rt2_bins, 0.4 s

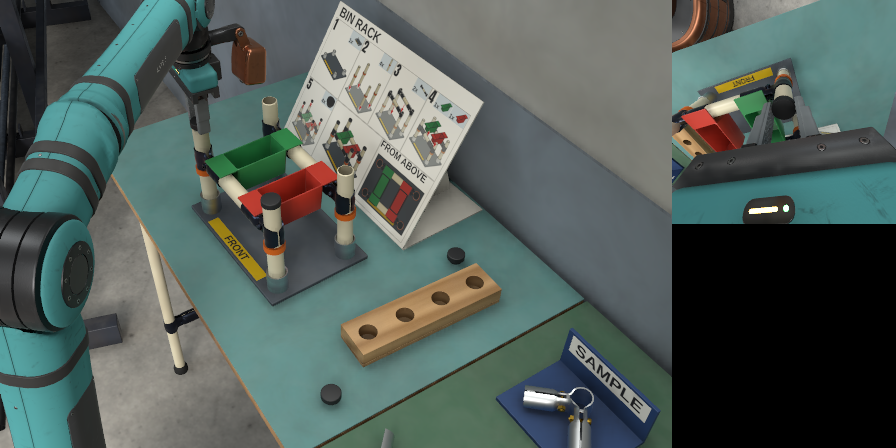R 712 138 1013, 0 1 -100, 64 77 0, 30. Camera -215 -468 1798, 68 26 -69, 35 -94 0

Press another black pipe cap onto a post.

0 128 128 121 128 128 128 255
